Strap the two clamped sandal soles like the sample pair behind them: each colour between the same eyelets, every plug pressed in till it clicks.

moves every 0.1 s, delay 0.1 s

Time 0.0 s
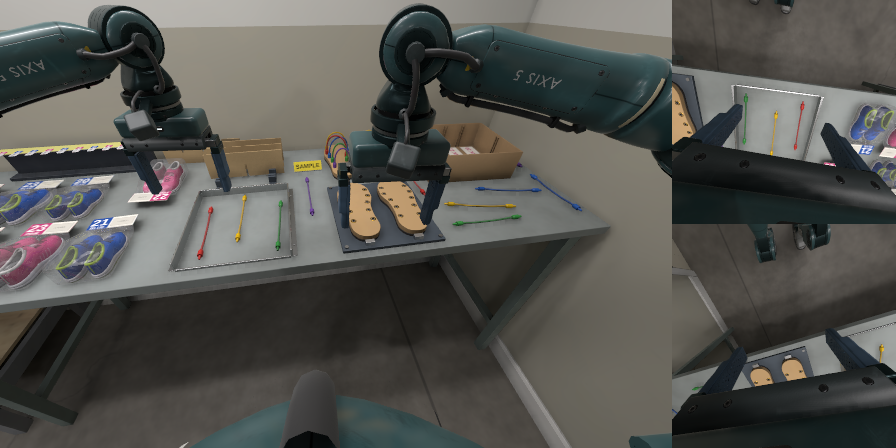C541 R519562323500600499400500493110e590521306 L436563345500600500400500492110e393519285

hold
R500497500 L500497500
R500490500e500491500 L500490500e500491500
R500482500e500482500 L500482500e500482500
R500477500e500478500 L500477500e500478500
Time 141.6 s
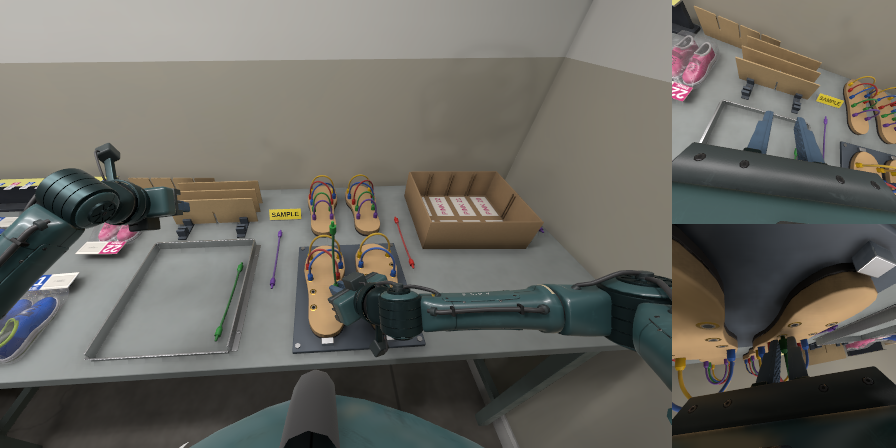C541 R500622336455563564418500443011e597573294 L414584359496566575599494511031e382576258

R500503501498500499510
R500503501498500499507
R500502501499500500500
hold
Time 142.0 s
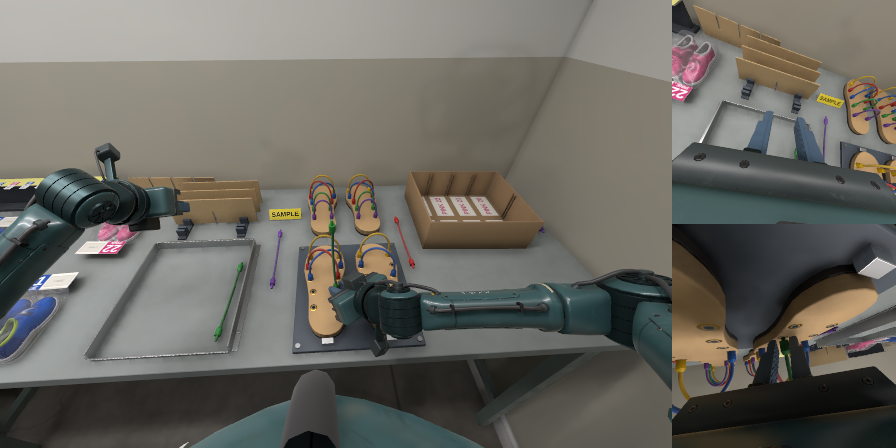C541 R500623336456564563418500443018e597573294 L414584359496567574599494511031e382576258

R500498500
R499492501
R498485503
R498486504
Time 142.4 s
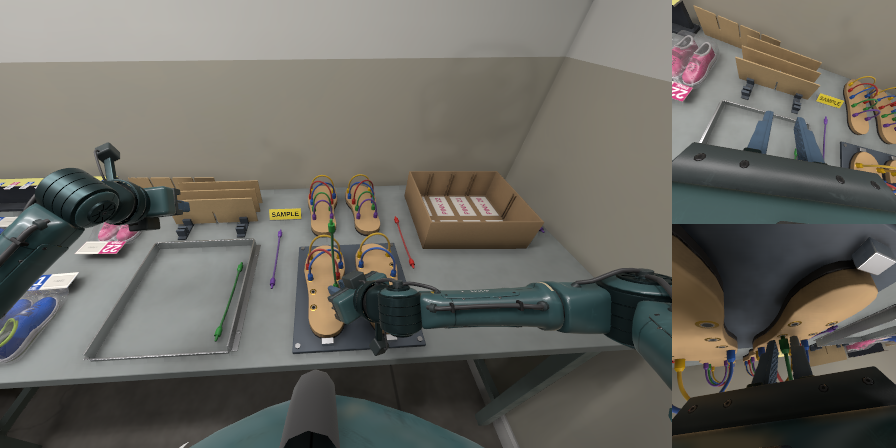C541 R499620336456564563418500443018e597571295 L414584359496567574599494511031e382576258

R499491503
R499496502
hold
hold
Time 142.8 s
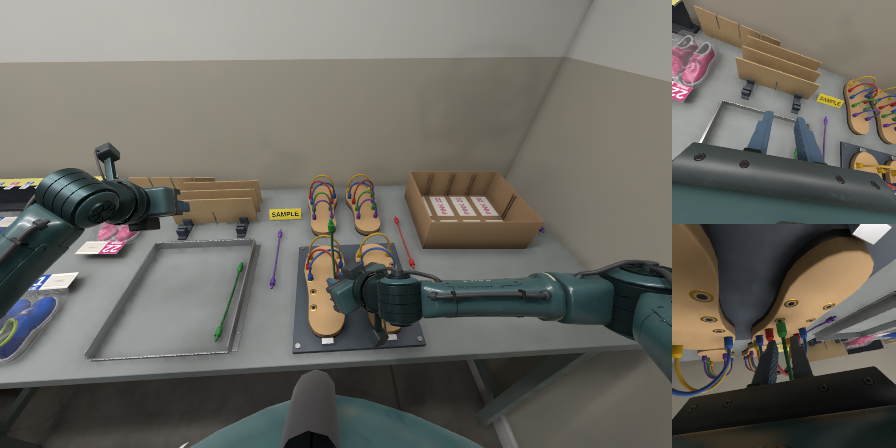C541 R499617338456564563418500443018e597570296 L414584359496567574599494511031e382576258

R500500500500500500482
hold
hold
hold
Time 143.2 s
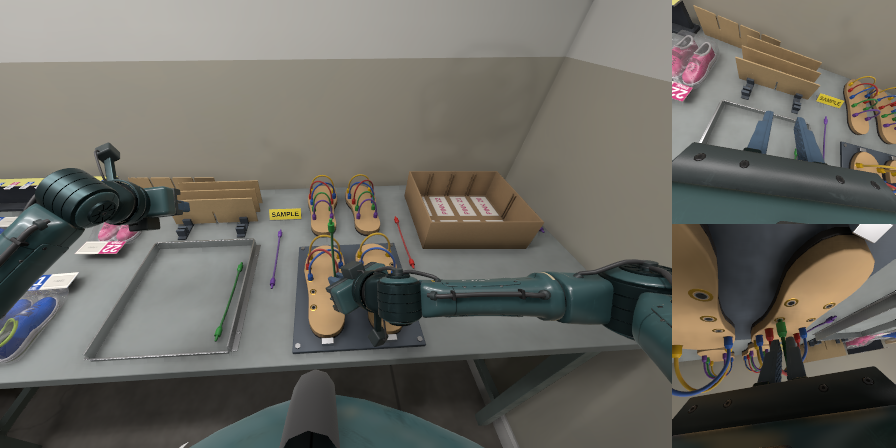C541 R499617338456564563418500443005e597570296 L414584359496567574599494511031e382576258

R500502500
R501511500499500499500
R502520500498500498500
R503524499e497504500
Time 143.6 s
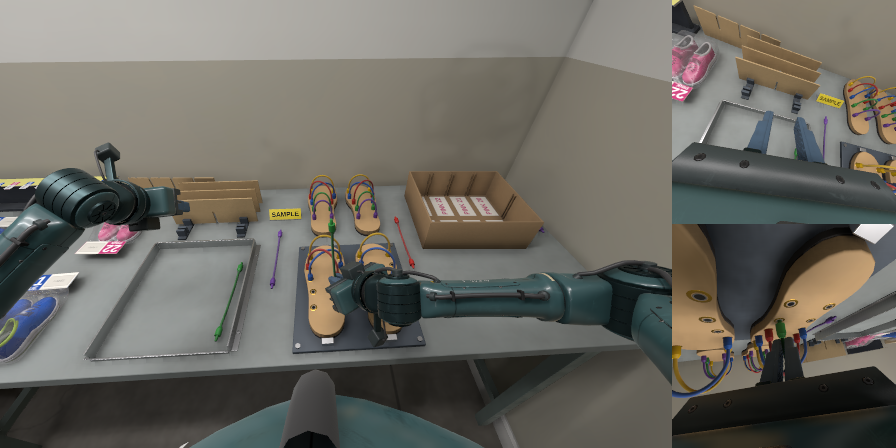C541 R498617338455563563418500442005e596571296 L414584359496566575599494511031e382576258

R504527498495501497500e497504500
R505527497
R506527496
R506527496
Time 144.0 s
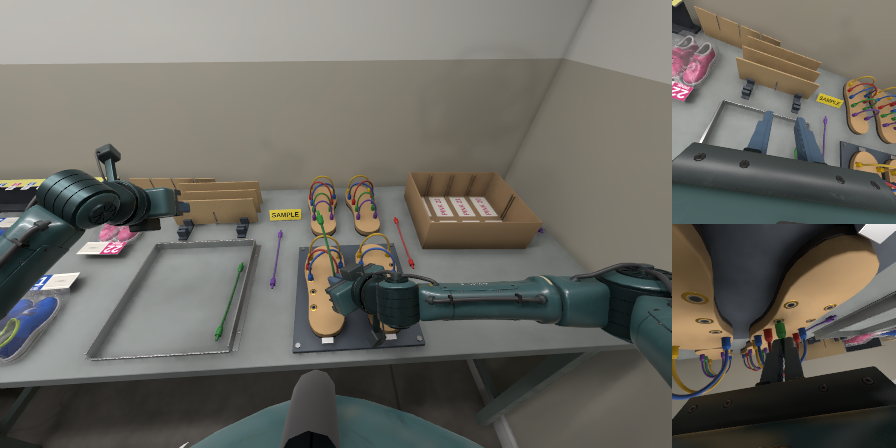C541 R498618339455561565418500442005e596571296 L414584359496566575599494511031e382577259

R505521498
R503512500496501497500
R501503501498500499500
R500501502
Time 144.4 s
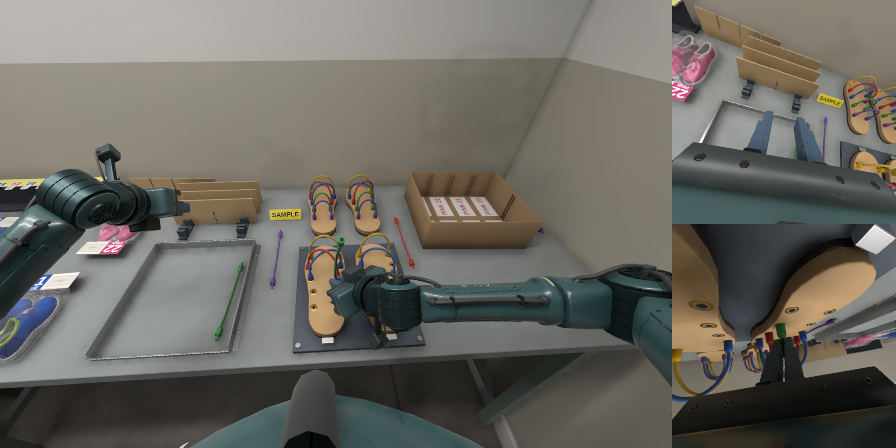C541 R499618338455563563418500442005e597571295 L414584359496567575599494511031e382576258

hold
R500501501
hold
hold
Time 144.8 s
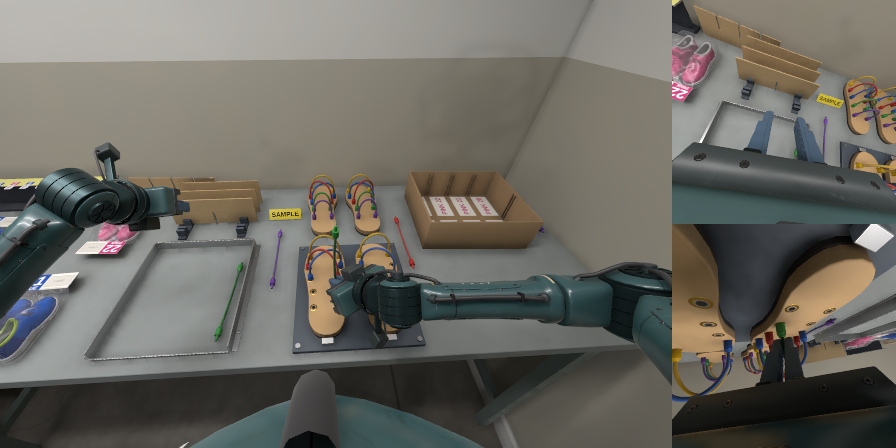C541 R499618337455564563418500442005e597571295 L414584359496567575599494511031e382576258

R500501501500501500511
hold
hold
hold
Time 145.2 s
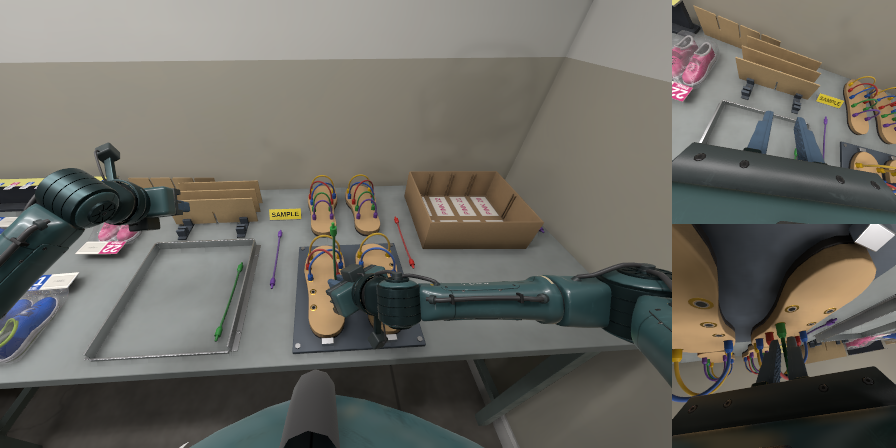C541 R499618338456564563418500443016e597571295 L414584359496567574599494511031e382576258

R500500500500500500505
R504495495
R508488488
R507478486507503502500e509499495 L500500500
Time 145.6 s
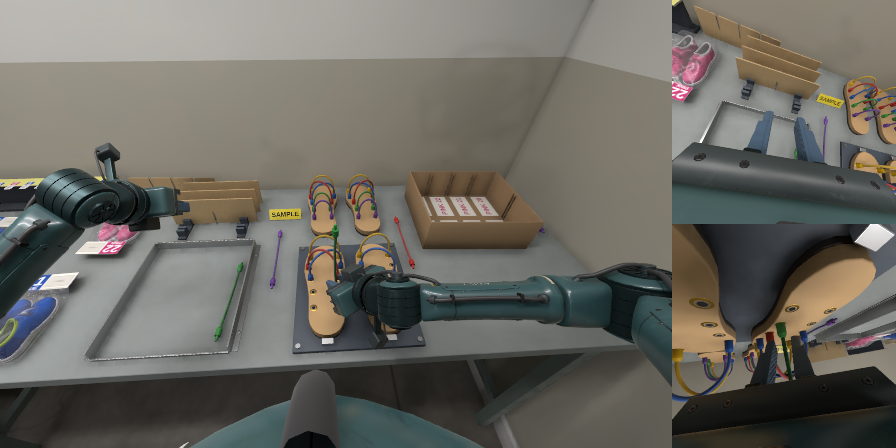C541 R500617336456564563418500443021e599570294 L414584359496567574599494511031e382576258

R503470487516507505500
R499470490522511508500
R497472493525512511509
R497475494528512512500e484531487
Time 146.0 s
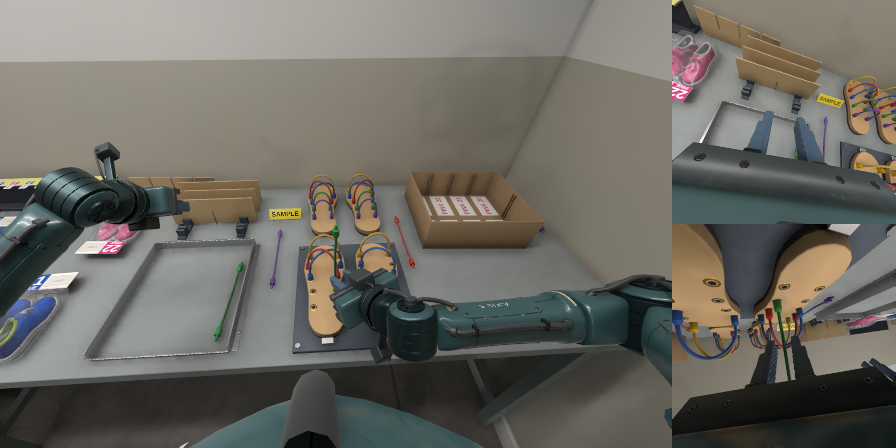C541 R501604331460542582412505454021e597578290 L414584359496567574599494511031e382576258

R497477493529512512500e481529489
R498477494531511513500e479527490
R499476494534510514500e478523492
R500476493534508512500e479516496
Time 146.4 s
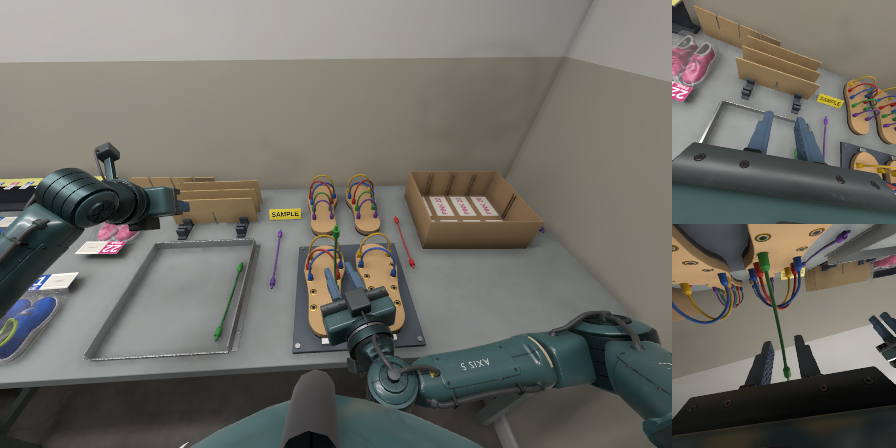C541 R500594329472494596404504472030e588590285 L414584359496567574599494511031e382576258

R502477494531506510500e482509500
R503478498524504507500
R502479501515502503500
R502485502507501501500
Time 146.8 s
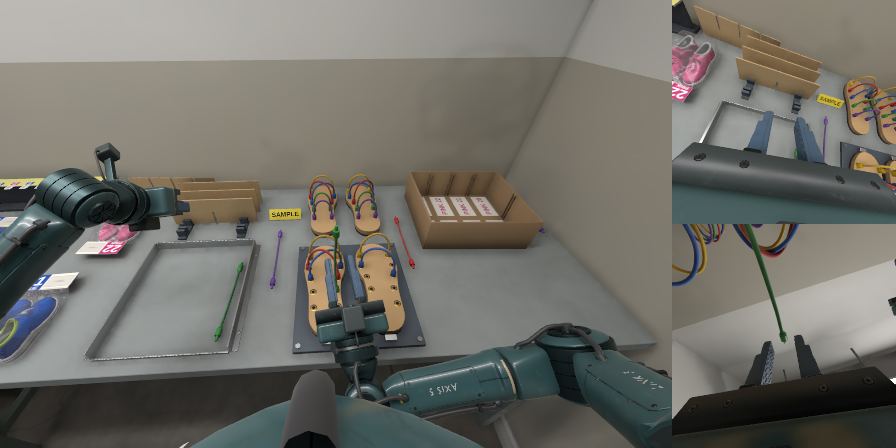C541 R501584327483453587402500480030e583592286 L414584359496567574599494511031e382576258

hold
hold
hold
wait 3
R497501511499500501500
